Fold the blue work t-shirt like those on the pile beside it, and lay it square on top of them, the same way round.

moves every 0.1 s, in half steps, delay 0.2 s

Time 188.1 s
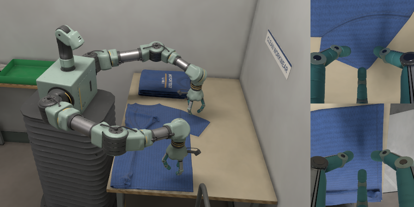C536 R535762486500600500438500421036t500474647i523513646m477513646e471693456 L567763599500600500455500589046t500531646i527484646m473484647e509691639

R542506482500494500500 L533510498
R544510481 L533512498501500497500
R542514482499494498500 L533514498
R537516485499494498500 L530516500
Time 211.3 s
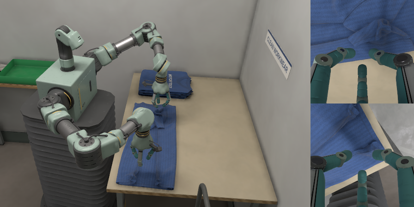C536 R497751489500600500407500463042t500471647i525514647m475515647e451689436 L517747590500600500472500596025t500520646i518489647m481490647e497669655

L482536551t500487495i485509492m515509492
L482540548t500499500i498501499m502501499
L485540540t500506503i507496504m493496504
L487542532
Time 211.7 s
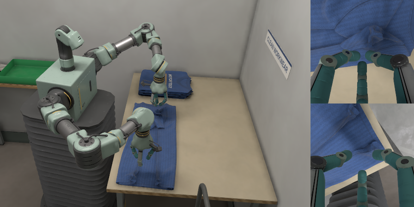C536 R497751489500600500407500463042t500471647i525514647m475515647e450689436 L515752597500600500472500596005t500512644i508496643m491495643e495673662

L490544524
L492546515
L494548510i501499500
L497550506
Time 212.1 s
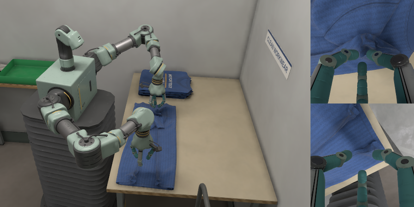C536 R497751489500600500407500463042t500471647i525514647m475515647e450689436 L513759603500600500472500596018t500517647i514492647m485491647e493678667

L496554505
L496554502e513532491
L496552502e511528492
L498548501
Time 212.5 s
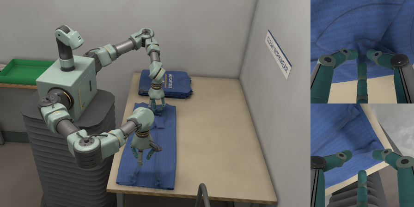C536 R497751489500600500407500463042t500471647i525514647m475515647e451689436 L512767604500600500472500596019t500518647i515491647m485491647e494684668

L498538501
L497528499498500501500
hold
hold
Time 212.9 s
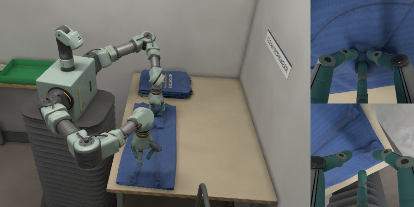C536 R497751489500600500407500463042t500471647i525514647m475515647e451689436 L512776604500600500472500596019t500518647i515491647m485491647e496688667

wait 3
L498500501
L498502501m500500499
hold
hold
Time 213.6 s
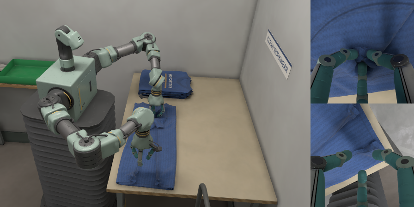C536 R497751489500600500407500463042t500471647i525514647m475515647e451689436 L512778604500600499472501596019t500518647i515491647m485491647e496689667

L497502499
Lm499499501
hold
L498502501
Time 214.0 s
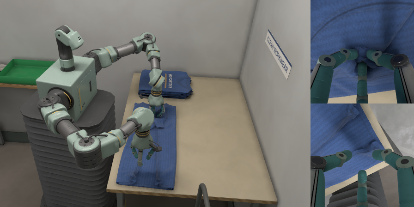C536 R497751489500600500407500463042t500471647i525514647m475515647e451689436 L512778604500600499472501596019t500518647i515491647m485492646e496690667

hold
L498502501
hold
L497502499m499500501
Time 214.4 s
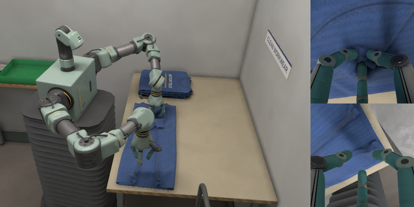C536 R497751489500600500407500463042t500471647i525514647m475515647e451689436 L512779604500600499472501596019t500518647i515491647m485491646e496690667

hold
L497502499
L498502501
hold
Lm500499501
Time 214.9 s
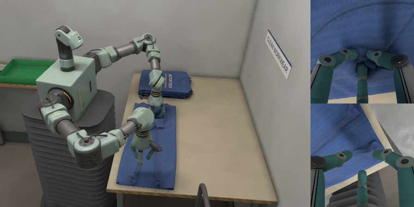C536 R497751489500600500407500463042t500471647i525514647m475515647e451689436 L512779604500600499472501596019t500518647i515491647m485492646e496690667

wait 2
Lm499498501
L498496501
L497488499
L497476499
L497458499502500499500m498499501
L499444498
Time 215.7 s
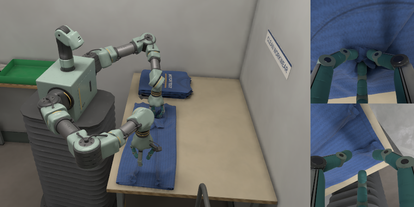C536 R497751489500600500407500463042t500471647i525514647m475515647e451689436 L512779604500600499472501596019t500518647i515491647m485491647e496690667

L499434498502502499500m499500500
L499432494m500501499
L501432488501504502500m501501499
L502436478500506500500
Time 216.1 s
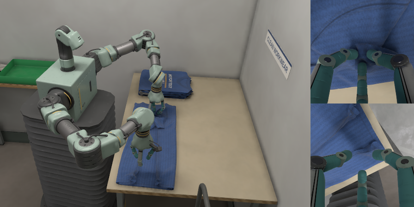C536 R497751489500600500407500463042t500471647i525514647m475515647e451689436 L512770604500600500472500596020t500518647i515491647m484491647e495686667

L504438469500506500500
L505440459500506500500
L507442449500506500500
L507446442502508499500
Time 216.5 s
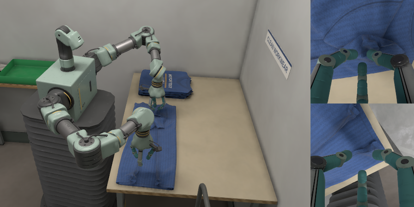C536 R497751489500600500407500463042t500471647i525514647m475515647e451689436 L513760601500600500475500597019t500518647i515491647m484491647e495679665

L507452437
L506458440500506500500
L504468448
L503476462
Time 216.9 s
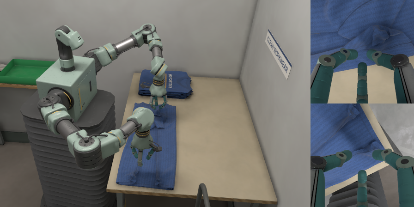C536 R497751489500600500407500463042t500471647i525514647m475515647e451689436 L515752591500600501478499598019t500518647i515491647m484491647e497672657

L500488479500502500500
hold
hold
hold
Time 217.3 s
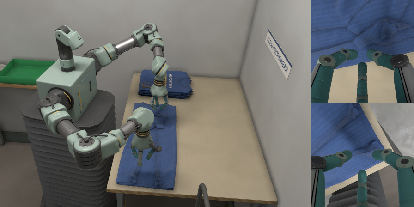C536 R497751489500600500407500463042t500471647i525514647m475515647e451689436 L515749585500600501480499598019t500518647i515491647m484491647e499669651

B500502500
B498512502
B496526504
L498498510 B493542505
B491552507
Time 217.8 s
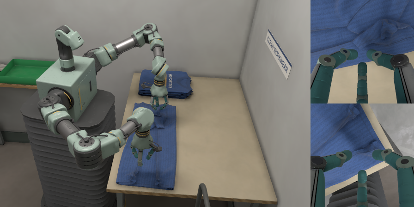C536 R497751489500600500407500463042t500471647i525514647m475515647e451689437 L515748586500600501480499598019t500518647i515491647m484491647e500669652

B490559508
B490559508
B491553507
B493542506
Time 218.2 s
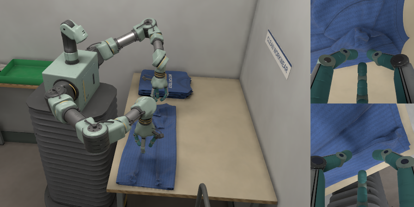C536 R499750513500600500408500461042t500471647i525514647m475515647e455689459 L516749610500600500478500598019t500518647i515491647m484491647e498669675

B495529504
B498514502
hold
hold
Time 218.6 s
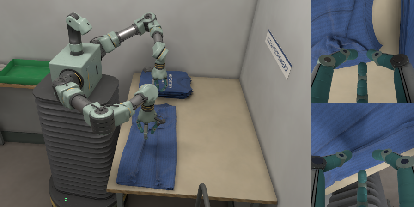C536 R501750534500600499409500460042t500471647i525514647m475515647e457689478 L516749631500600500477500597019t500518647i515491647m484491647e498669694

hold
hold
hold
hold
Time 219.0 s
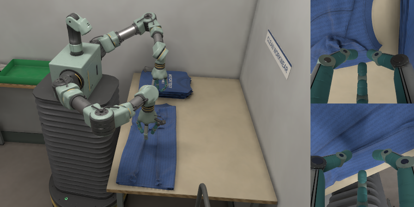C536 R501751532500600500409500460042t500471647i525514647m475515647e457689478 L516748629500600501477499597019t500518647i515491647m484491647e498669695

hold
hold
hold
R495498507500504500500t500499500i501501500m499501500 L500498500t500507500i507496500m494496500
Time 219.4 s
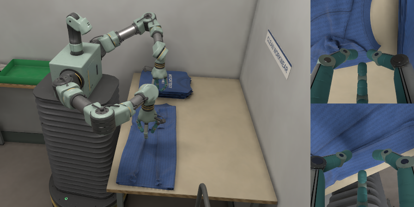C536 R501751534500600500409500459042t500471647i525514647m475515647e457689479 L516749631500600500476500597019t500518647i515491647m484491647e498669695

R492498518500508500500 L503500501500498500500t500512500i511494500m489494500
R486496533500514500500 L505502502500496500500t500511500
R482498543500518500500 L510504502500494500500
R478498557500524500500 L514506501500492500500
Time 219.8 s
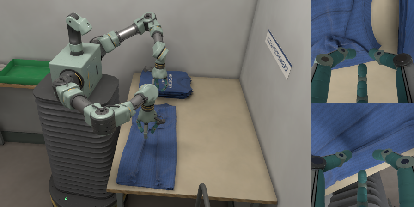C536 R501751534500600500408500461044t500470647i526515647m474515647e458689479 L517749631500600501476499597031t500524647i520488647m480488647e498669695

R476500570500530500500 L517508502500490500500
R472498583500536500500 L519510501500490500500
R470500593500540500500 L521512500499488498500
R470500597500542500500 L523512501499488498500
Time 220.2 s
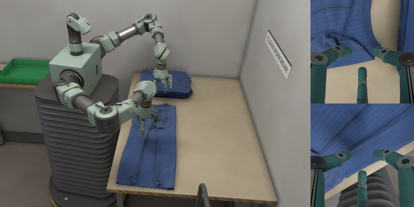C536 R498751542500600500404500472044t500470647i526515647m474515647e462690482 L519750631500600501472499596044t500530647i526485647m474485647e499670695

R471502602500542500500 L523512501499488498500
R473500603500544500500 L525512500500488500500
R474502604500544500500 L524512498500488500500
R476502604500544500500 L524512498500488500500
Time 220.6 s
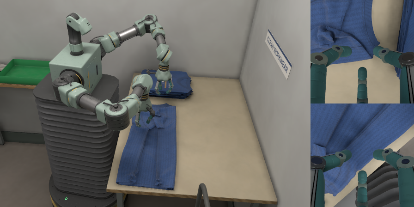C536 R494751558500600500400500495044t500470647i526515647m474515647e471693491 L523752631500600500466500594044t500530647i526485647m474485647e500672694

R477502605500542500500 L522512499500488500500
R480502606500542500500 L523512501500486500500
R481504608500542500500 L523512501499486498500
R483504609502544499500 L525512500499488498500
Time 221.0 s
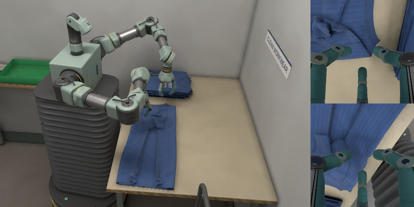C536 R490752575500600500402500519044t500470647i526515647m474515647e481696506 L527755631500600500460499592044t500530647i526485647m474485647e501673692

R483506609502542499500 L524512498499488498500
R487508611502540499500 L524512498500488500500
R487512611500538500500 L522510499500488500500
R489516615500536500500 L522510499500488500500
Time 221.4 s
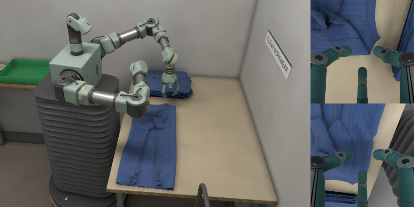C536 R488753592500600500409500542044t500470647i526515647m474515647e489700523 L531757631500600500453500588044t500530647i526485647m474485647e502675691

R489522615500534500500 L522510499500488500500
R491526611502532499500 L521512498502488499500
R493526606502528499500 L521510498502488499500
R494524591502524499500 L517508498501490497500
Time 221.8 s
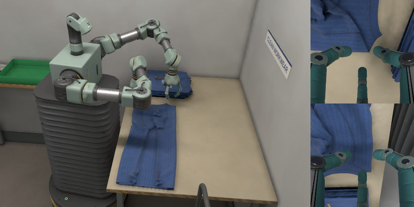C536 R486756611499600500420500560044t500470647i526515647m474515647e492704542 L536759631500600500447500585044t500530647i526485647m474485647e503677689

R496522577502522499500 L514506497499492498500
R497516558500518500500 L511504499499494498500
R498512544500512500500 L506502499500496500500
R498506526 L504500498
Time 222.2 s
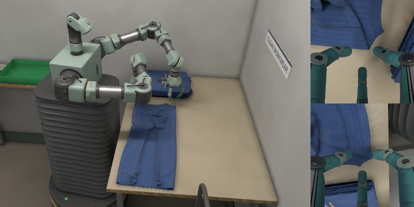C536 R486760627499600500430500571044t500470647i526515647m474515647e492708558 L539761631500600500442500582044t500530647i526485647m474485647e504678688

hold
R496498502501502497500
Re499510498
hold
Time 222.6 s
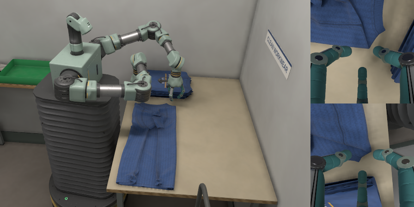C536 R486762633499600500433500575044t500470647i526515647m474515647e491709564 L540762631500600500441500581044t500530647i526485647m474485647e505679687

hold
hold
hold
hold
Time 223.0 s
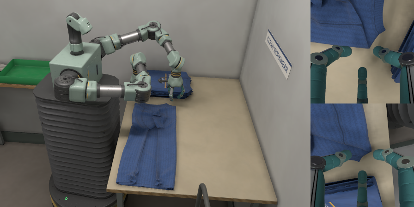C536 R486762633500600500434500575044t500470647i526515647m474515647e491710564 L540762631500600500441500581044t500530647i526485647m474485647e505679687

hold
R498498496 L496496497
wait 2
R496498497500502500500 L495500498500498500500
R497498499500506500500 L495508498
R500502500500512500500 L492518498500496500500
R503508501500516500500 L490526498500494500500
R503516501500520500500 L490530498500494500500
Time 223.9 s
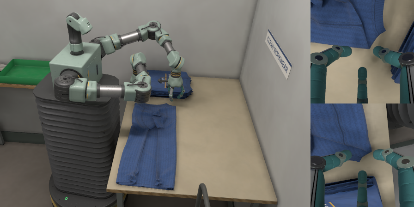C536 R486762633500600500435500576044t500470647i526515647m474515647e491710564 L540762631500600500440500580044t500530647i526485647m474485647e505679687

R502522499500522500500 L490532498500492500500
R500528500500524500500 L490534498
R500534500500524500500 L492536498499492498500
R500538500500524500500 L495536498499494498500
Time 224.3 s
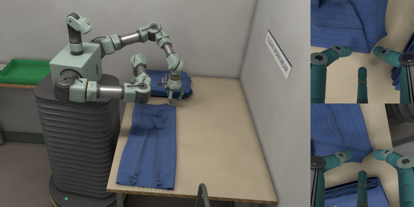C536 R486764633500600500443500582044t500470647i526515647m474515647e491713564 L539767631500600500438500578044t500530647i526485647m474485647e506682687

R499540498500522500500 L496536497500494500500
R497546499500520500500 L497534499500496500500
R499548498500516500500 L497532499
R497544499 L497526499500498500500
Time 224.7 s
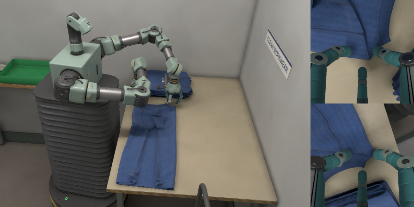C536 R487770633500600500454500589044t500470647i526515647m474515647e490718564 L538774631500600500435500576044t500530647i526485647m474485647e506685687

R499536498502506499500 L497520499
R496522497502504499500
hold
hold
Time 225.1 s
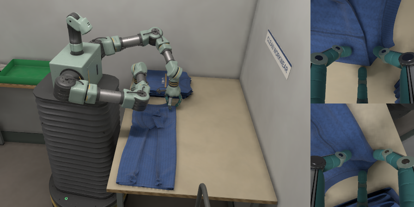C536 R487778633499600500460500592044t500470647i526515647m474515647e489724564 L538779631500600500434500575044t500530647i526485647m474485647e507689686

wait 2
L497498499
R499500498 L497500499
R499502498 L497502499
R497504499 L497504499
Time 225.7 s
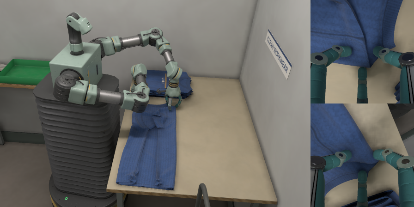C536 R486780633500600500462500592044t500470647i526515647m474515647e488725563 L538779631500600500434500575044t500530647i526485647m474485647e507689686

R497504499 L497504499
R497504499 L499504498
R497504499 L499504498
R497506499 L499504498
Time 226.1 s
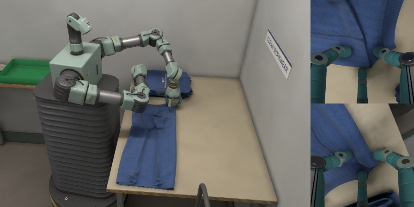C536 R487781633500600500462500592044t500470647i526515647m474515647e488726563 L538781631500600500434500575044t500530647i526485647m474485647e507690686

L497504499
Rt500499500
L497502499i501499500
Rm500500499 L497502499
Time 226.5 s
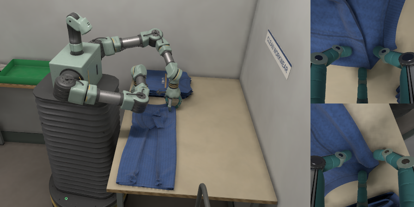C536 R487781633500600500462500592044t500470646i526515647m474515647e488726563 L538781630500600500434500575044t500530647i526486646m474485647e507690686

hold
Li501498501
hold
Lm500499500
Rt500499501
hold
Rt500503501i496497500m502498501 Lt500495500i498500501m504502500
R499502498t500504501i495497500m503498501 L496502500t500494500i497501501
R501504497t500505500i495497499m504498500 Lt500494500i496502501m504503500
R502504499t500506500i495497500m505497500 L494504501t500494500i496502500m505503500
R502502499t500505500i495497500m505497500 L494504501t500494500i496502500
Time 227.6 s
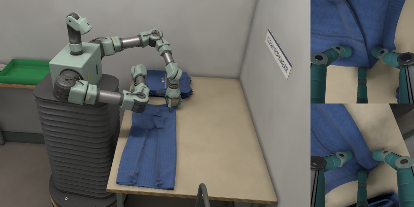C536 R487781633500600500462500592040t500472647i523513647m475514647e488726564 L538781630500600499434500575039t500527647i525486646m476486647e507691686

R502502499t500505500i495498500m504497500 L492504502t500494500i496502500m505503500
Rt500505500i495497500m505497500 Lt500494500m505503500
R502504499t500505500i495497500m505497500 L492504502t500494500i497502501m505503500
R502502499t500505500i495497500m505497500 Lt500494500i497502501m505503500
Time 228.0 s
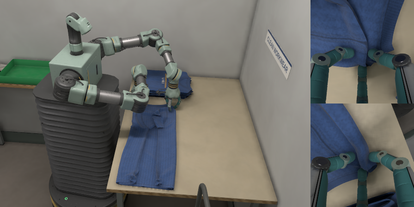C536 R487781633500600500462500592028t500478647i518510647m480511647e488726564 L538781630500600499434501575028t500520647i520488646m481489647e507691686

R502502499t500505500i494497499m505497499 L492504502t500494499i497503500m505503499
R502504499t500499500i494497499m506497499 Lt500494499i496503500m506503499
R504504498i495497500m505497500 L493504504t500494499i496503500m506503499
Ri496497500m504497500 L492504502t500495500
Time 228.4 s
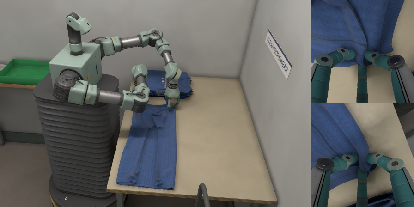C536 R488781633500600500462500592017t500483647i513507647m485509647e488726563 L537781630500600499434501575018t500513647i517489646m485492647e507690686

R504502498i495497500m504497500 L492504502t500495500i501500500m506503499
R503502496i494497499m505496499 L492504502t500494499m506504499
Ri493497499m505496499 Lt500493499m504503499
Ri496499498m502499499 Lt500494497i495504498m508505496
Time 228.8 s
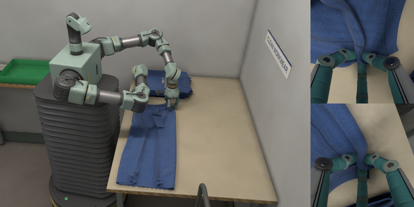C536 R488781633500600500461500592012t500482646i509504648m489507647e488726563 L537781630500600499434501575011t500508647i515490646m488493648e507690686

R500504496t500510496i484492490m514492491 Lt500484490i482512490m520513486
Rt500520490i473486479m526485481 L496504500t500476483i472518481m530520475
Rt500526485i466482470m533482472 L496502500t500473481i471517478m533521471
Rt500522487 Li474516480
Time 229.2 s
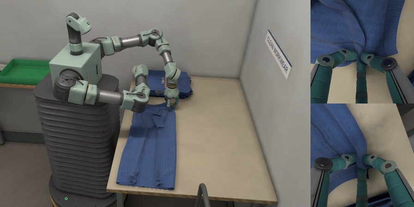C536 R489781633500600500461500592008t500482646i507502648m490505647e488726563 L536781631500600499434500575006t500505647i513492645m490492648e507690686

Ri467484471
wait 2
R499494498 L497494499
R499486498 L497486499
R499474498 L497474499
R499462498 L498460496
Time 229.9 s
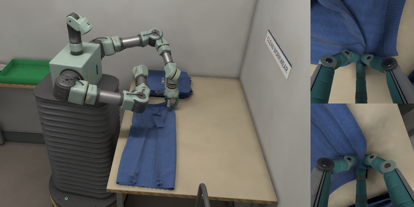C536 R489781633500600500462500592004t500486645i507501647m491503646e488726563 L536781631500600500434500575003t500504646i510493644m491491647e507690686

R498448496 L497446495
R497438495499500498500 L496436493502500499500
R498430492 L498430492
R498426492 L497428490
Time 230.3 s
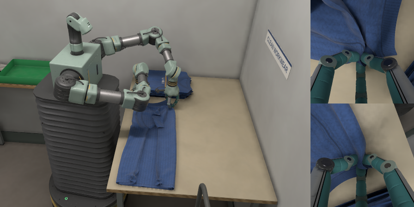C536 R489777633500600500462500592004t500486645i507501647m491503646e489722563 L536777630500600500434500575003t500504646i510493644m491491647e507687687

R498426492 L496426488
R499426489 L497424486
R498426488 L497424486
R497426486498498501500 L496426484
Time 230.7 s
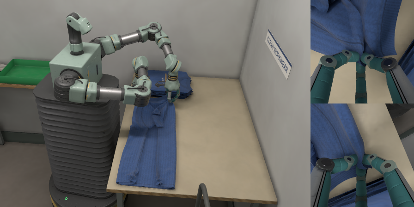C536 R489765632500600500462500592004t500486645i507501647m491503646e491714563 L536766629500600500434500575003t500504646i510493644m491491647e505680687

R496426484 L495426482
R495426482 L496426480
R496426480500498500500 L496426480
R497428477 L497426477
